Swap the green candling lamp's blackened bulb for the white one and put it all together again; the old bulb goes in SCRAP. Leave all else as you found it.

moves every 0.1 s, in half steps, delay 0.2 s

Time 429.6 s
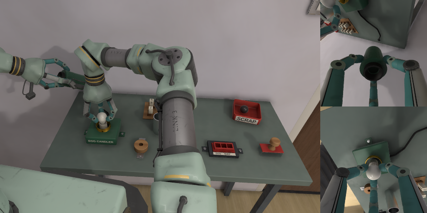C540 R454641398500600499586500552030t500477646i520511646m480512646e512570359 L416622429566557549437577494052t500534646i530483646m471483646e344624350

R502496496502638500500
R502496496500638500500
R502496496500638500500
R502496498500638500500
R500496498500638500500
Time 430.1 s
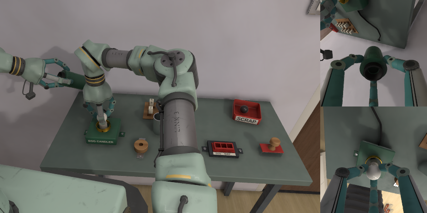C540 R454641398500600500589500454029t500477646i520511646m480512646e512571359 L416622429566557549437577494052t500534646i530483646m471483646e344624350

R500496498500638500500
R502496496500638500500e494520506
R502496496500638500500
R502496496500638500500
R500496498500638500500
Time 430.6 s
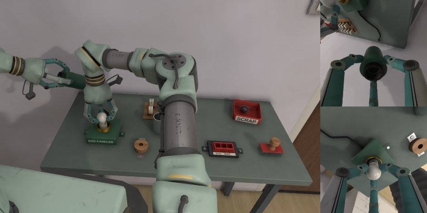C540 R454641398500600500508500400029t500478646i520511646m480512646e513574360 L416623429566557549437577494052t500534646i530483646m471483646e344624350

R500496498500638500500
R500496498500638498500
R500496498500638500500
R500496498500638500500i479489489m517487490
R502496498502638500500e498526504
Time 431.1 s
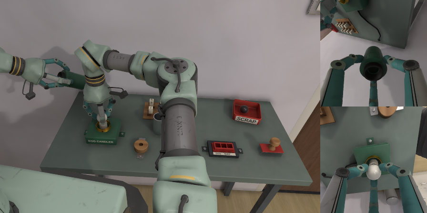C540 R454641398501600499419500441029t500478646i520511646m481512646e513577360 L416622429566557549437577494052t500534646i530483646m471483646e344624350

R502496498500638500500
R502496498500638500500
R502496498500638500500
R502496498502632500500t500513494i484492492m513490493
R502496498502596500500t500504498i494497498m504497498
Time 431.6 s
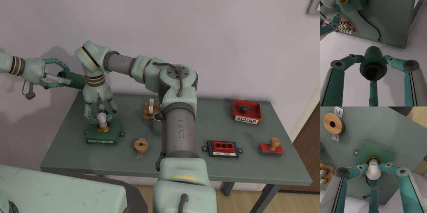C540 R454641398500600499412501547029t500477646i520511646m480512646e514582361 L416622429566557549437577494052t500534646i530483646m471483646e344624350

R502496498502552500500t500499500i501500500m499500500
R502496498500516500500t500498500i502501500m498501500
R502496498500494500500t500498500i502502500m498502500
R500496496500454500500t500497500i503502500m497502500
R500498496500414500500t500496500i503503500m497502500
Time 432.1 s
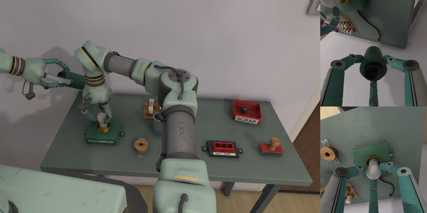C540 R454641398500600500431500572035t500474647i523512647m478513646e514584361 L416622429566557549437577494052t500534646i530483646m471483646e344624350

R500498496500382500500t500497500
R502498496500372500500
R502496496500370500500m499500500
R502498496500370500500
R502498498500370500500
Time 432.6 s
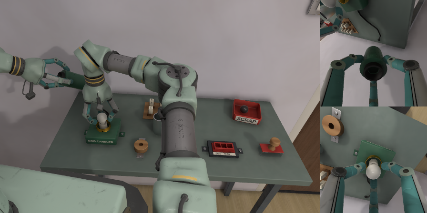C540 R454641398500600500400500494043t500470647i526515647m475515646e514580361 L416622429566557549437577494052t500534646i530483646m471483646e344624350

R502498498500370500500
R502496498500370500500
R502496496500370500500
R502496496500370500500
R502498496500370500500e492494500
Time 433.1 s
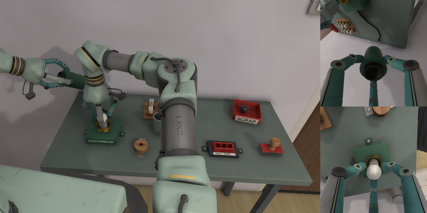C540 R454641398500600500448500415043t500470647i526515647m475515646e513576360 L416622429566557549437577494052t500534646i530483646m471483646e344624350

R502498498500370500500
R502498498500370500500 Lt501475491m528516485
R502496498500370500500
R502496496500374500500t500505500i496498500m503498500
R502496496498402500500m508495500
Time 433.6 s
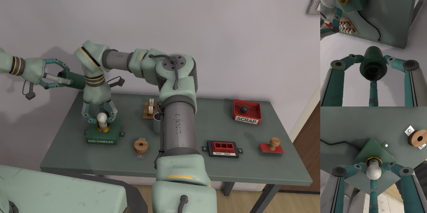C540 R454641398501600500540500408042t500471647i526515647m475515646e513573360 L416622429566557549437577494052t500534646i530483646m471483646e344624350

R502498496500442500500t500505500i496498500m504498500
R502498498500510500500t500505500i495497500m504498500
R502498498500568500500t500503500m500501500
R502498498500608500500t500503498i496498498m505497498
R502498496500620500500t500509496i488494494m512492494
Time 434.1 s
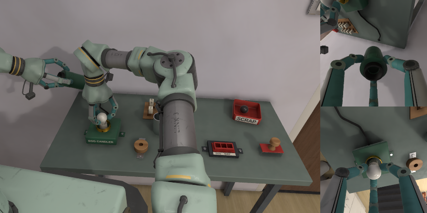C540 R454641398501600500557499418032t500477647i521512647m479513647e512572360 L416622429566557549437577494052t500534646i530483646m471483646e344624350

R502498496502622500500t500515493i482490490m520488490e502522504
R502496496502624500500t500516493i480489490m520488489
R502496498500624500500
R502496498500618500500i481490490
R502496498500582500500
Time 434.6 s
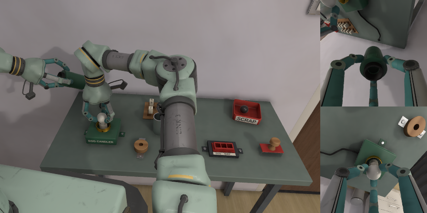C540 R454641398500600500471500404029t500478646i520511646m481511646e513575360 L416622429566557549437577494052t500534646i530483646m471483646e344624350

R502496496502544500500
hold
hold
hold
hold
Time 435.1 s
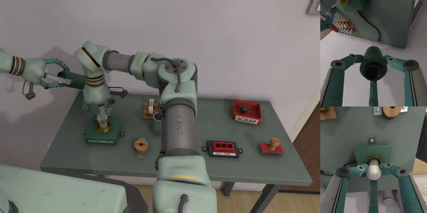C540 R454641398500600500438500421029t500478646i520511646m481511646e514577360 L416623429566557549437577494052t500534646i530483646m471483646e344624350

hold
R502494496
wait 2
R502494496500516500500
R502494496500534500500 Lt501475490i468518484m527517486
R502494496500548500500i480491490m519487489
R502494496500552500500
R502494496500552500500 Lt501475490i468519483m527516486
R500494496500550500500
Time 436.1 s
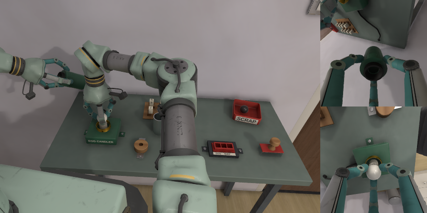C540 R454641398500600500425500434029t500478646i519511646m481511646e514577360 L416623429566557549437577494052t500534646i530483646m471484646e344624350

R500494496500550500500
R500494496500550500500
R502494496500552500500
R502494496502552500500
R502494496502552500500
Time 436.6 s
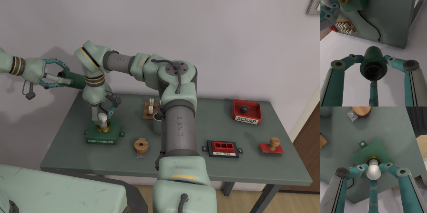C540 R454641398500600499405500470029t500478646i520511646m481511646e514579361 L416623429566557549437577494052t500534646i530483646m471484646e344624350

R502494496500550500500
R502496496500500500500i479494490m516485490
Ri477496490m515483490
Ri477497490m514481490
hold
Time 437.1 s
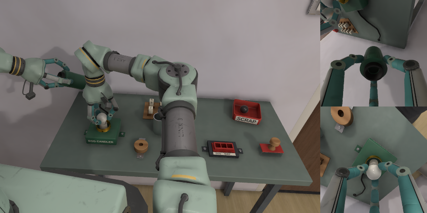C540 R454642398500600500400500490029t500478646i521508646m483514646e514579361 L416623429566557549437577494052t500534646i530483646m471484646e344624349

hold
Ri480494491m517485490
Rt500507497i490498496m508492496
Rt500499500i499500500m500500501
Rt500498500i501501500m499501500
Rt500498500i502502500m498501500
Rt500497499i503502499m497501499
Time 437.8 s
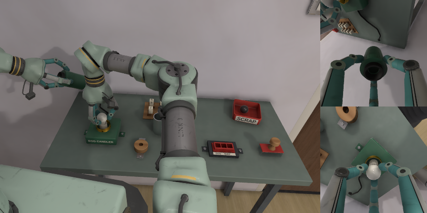C540 R454641398500600500401500485033t500475647i522510646m480514647e514579361 L416622429566557549437577494052t500534646i530483646m471484646e344624350

Rt500496500i503503500m495501500
Rm496501500
Ri501502500
Ri501502500
Rt500499500m499500500
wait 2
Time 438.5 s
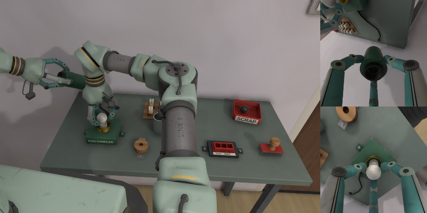C540 R454641398501600500401500485043t500470646i526515646m475515647e514579361 L416622429566557549437577494052t500534646i530483646m471484646e344624350

hold
hold
R502498498 Lt501474490i469520483m528515486
hold
R502500498
Lt501475490i469519484
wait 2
R502468496t500495500i505503500m495503500
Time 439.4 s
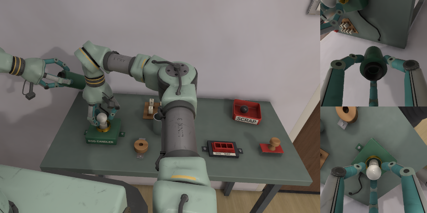C540 R454642398501600500401500485043t500470646i526515646m475515647e514579361 L416622429566557549437577494052t500534646i530483646m471483646e344624350

R506442498t500490500i509505500m491505500
R532424500t500491500
R562434502
R596458504
R614478506
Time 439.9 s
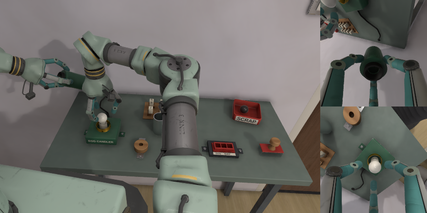C540 R458632398501600500401501485062t500461646i534519646m466520647e517573359 L415622429566557549437578494052t500534646i530483646m471483646e344624350

R624496508
R624500508
R622502508
R620504506
R614508506
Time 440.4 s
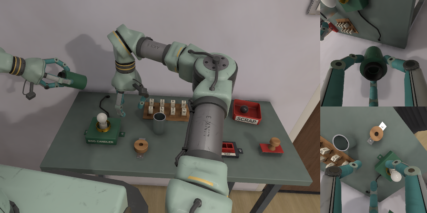C540 R485630401500600500401500485063t500460646i534520646m466520647e537571355 L416622429566557549437577494052t500534646i530483646m471483646e344624350

R602512506
R584512504
R566514504
R540512500
R518510500 Lt501474490m527516486
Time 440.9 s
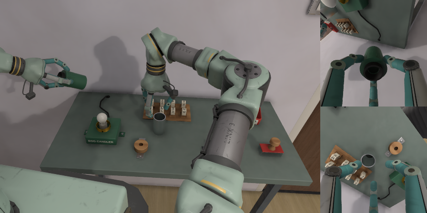C540 R504633402500600500401500485063t500460646i534520646m466520647e550572349 L416622429566557549437577494052t500534646i530483646m471483646e344624349

R504508498
hold
R500502496 Lt501475490
R502500496
Lt501474490
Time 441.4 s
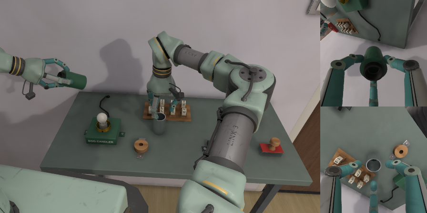C540 R505635402500600500401500485063t500460646i534520646m466520647e552573349 L416623429566557549437577494052t500534646i530483646m471483646e344624349

hold
hold
R500516498 Lt501475490
R500536498
R500556496502500502500 Lt501474490i468518484m526516487
R502558498t500504500i497498500m504498500
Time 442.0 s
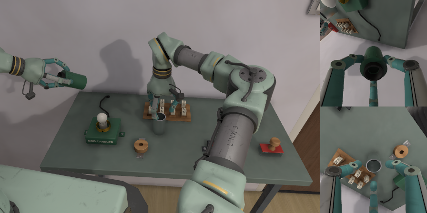C540 R506637403500600500401500485063t500460646i534520646m466520647e552575349 L416622429566557549437577494052t500534646i530483646m471483646e344624349

R502552498t500505500i496498500
R502538498t500501500i498499500m502498500 Lt501474490i468520483
R500522496t500505499i493496499m507496498
Rt500502500i498499500m502499500
Rt500506499i494497499m507496498 Lt501475490i469519484
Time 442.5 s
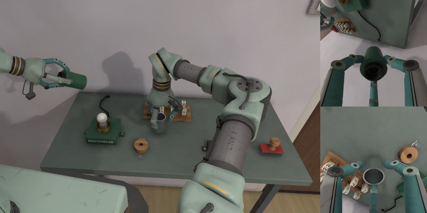C540 R506648403500600501401500485054t500464646i531517646m470517646e553582350 L416622429566557549437577494052t500534646i529483646m470484646e344624349

R502498498t500502501i498499501m502499501
Rt500509501i493496501m503498501 Lt501474490
Rt500504501i497498501m502498501
Rt500500499i499500500m504498500
Rt500504498i495497498m505497498
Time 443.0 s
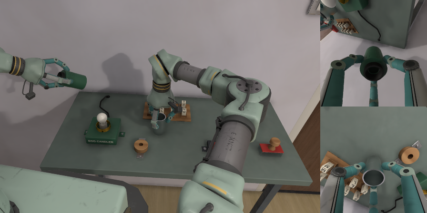C540 R506648403500600501401500485043t500471647i525515647m474515647e553582350 L416622429566557549437577494052t500534646i529483646m470484646e344624349

Rt500509497i490494496m510494496
Rt500513496i486491494m513492494
Ri485491494m513492494
Lt501474490i469520483m527515487
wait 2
R502474496 Lt501475490i470520484m527515487
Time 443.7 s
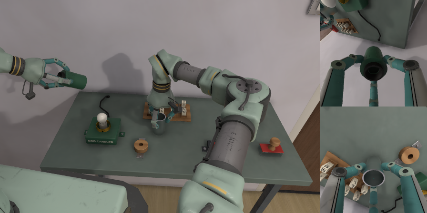C540 R506648403500600501401500485040t500472647i524514646m476514646e553582350 L416622429566557549437577494052t500534646i530483646m471484646e344624349

R502446496
R502412498
R500392496
R488380496
R470380494
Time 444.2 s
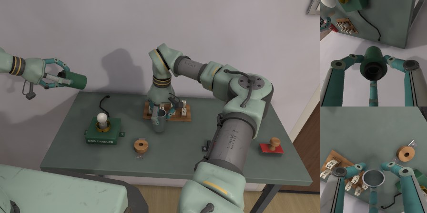C540 R506637403500600501401500485040t500472647i524514646m476514646e553575349 L416622429566557549437577494052t500534646i530483646m471483646e344624349

R434406492 Lt501474490i469519484
R404440488
R380472486
R372490486
R368496486
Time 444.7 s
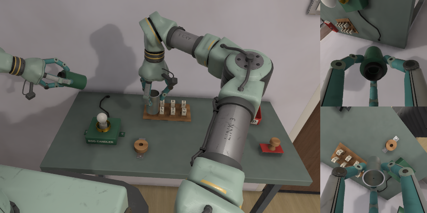C540 R491619401500600501401500485040t500472647i524514646m476514646e542564351 L416622429566557549437577494052t500534646i530483646m471483646e344624349

R370500484
R378498486
R388498486
R406498488
R426500490
